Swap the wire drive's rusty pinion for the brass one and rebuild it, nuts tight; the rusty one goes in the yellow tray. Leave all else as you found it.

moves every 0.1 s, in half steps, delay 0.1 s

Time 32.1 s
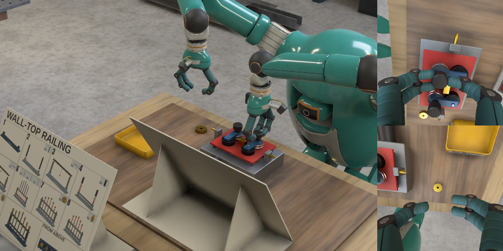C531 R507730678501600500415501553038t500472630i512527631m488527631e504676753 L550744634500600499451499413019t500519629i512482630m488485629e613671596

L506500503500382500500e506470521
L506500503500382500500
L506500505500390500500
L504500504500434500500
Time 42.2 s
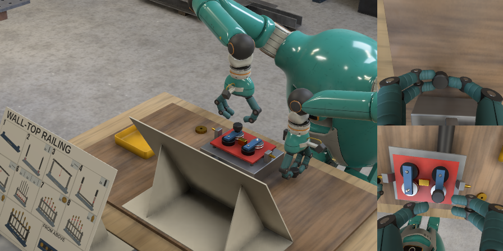C531 R538736646501600501415500553038t500472630i512527631m488527631e512670717 L576762614500600499435500424018t500520629i512484630m488486631e639686578

L500514500t500494498i500506498m500504499
hold
Li500507497
L500502500t500493497m500505498
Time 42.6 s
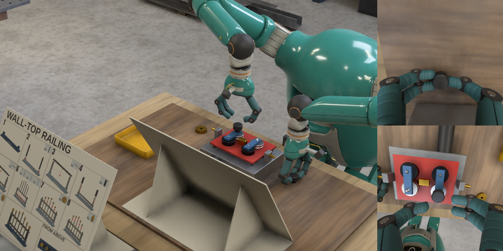C531 R538736646501600500415500553038t500472630i512527631m488527631e512670717 L576766614500600499434500424018t500520629i512484630m488486631e638688578

L500500500t500492496i500508496
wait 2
Lt500492497
Lt500493497i500507497
R500506496500488500500 Lt500497499i500503499m500502499
